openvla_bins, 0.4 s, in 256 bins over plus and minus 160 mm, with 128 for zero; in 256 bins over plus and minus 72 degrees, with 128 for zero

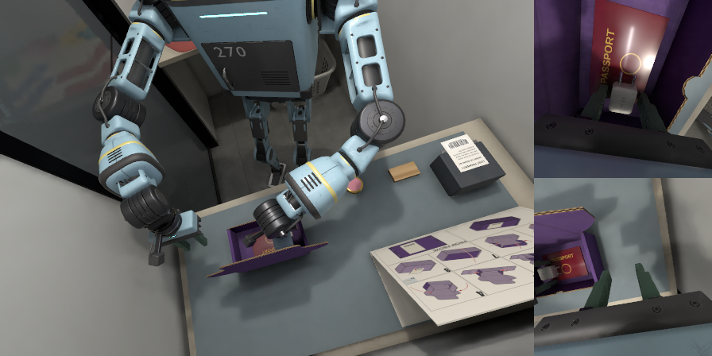R -195 178 675, 26 57 78, -95 30 9, 40. L 52 169 759, 19 37 91, -23 -88 40, 49. Base. Camera 798, -19 -38 -91

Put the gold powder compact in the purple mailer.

128 128 128 128 128 128 92 126 123 117 128 128 128 114 128 128 128
